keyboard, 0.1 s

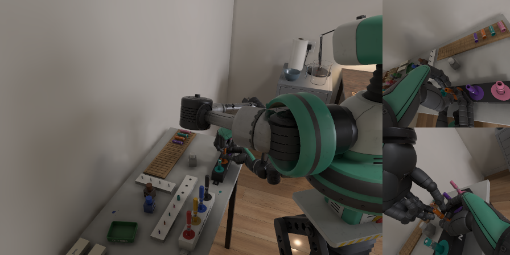R 143 767 988, -95 21 22, 23 -1 97, 7, tips 16 36 124, 25 58 124, 7 58 124, -11 43 56, -22 42 51. L 144 730 990, 1 100 0, 100 -1 7, 20, tips 15 -29 124, 24 -65 125, 6 -64 125, -10 -40 66, -22 -39 60. Base. Camera 840, 0 54 84, 100 0 0

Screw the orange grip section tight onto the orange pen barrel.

R> x7 L> x1
